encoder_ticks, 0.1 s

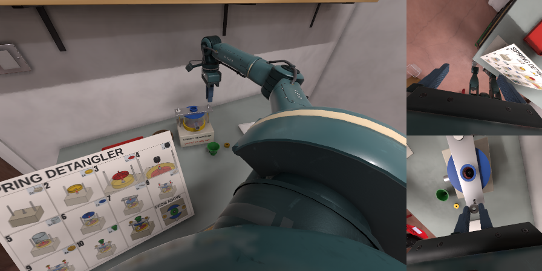R joints 80 70 -68 62 -98 100 -62, 461 -579 217, 0 1 -100, 79 -61 -1, 21. L joints 132 42 -113 89 -60 97 -137, 464 230 390, 0 0 -100, 0 -100 0, 110. Torso joints 456. Base. Head -51 41. Camera 83 -65 552, 47 -58 -66, -78 -63 0
2961,2848,1271,2759,933,3181,1348,21,3551,2521,765,3064,1368,3156,494,110,456,0,0,2048,1466,2520

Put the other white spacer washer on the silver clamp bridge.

2940,2849,1268,2762,937,3155,1352,15,3551,2522,765,3064,1368,3156,493,110,456,0,0,2048,1468,2519
